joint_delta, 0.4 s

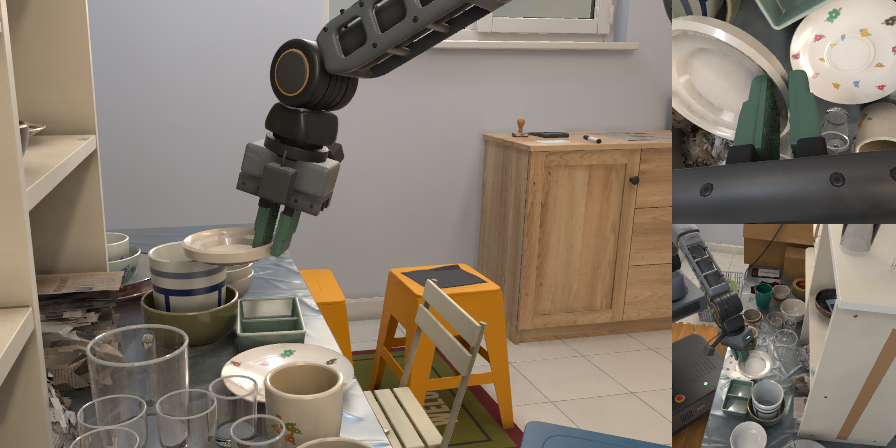R joints 93 33 84 7 49 -116, 43 -564 151, 8 -26 -96, -31 91 -27, 11. Torso joints 389. Camera 621 -107 347, -82 -53 -24, -54 84 0

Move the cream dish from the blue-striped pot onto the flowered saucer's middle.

R483409716511393461489
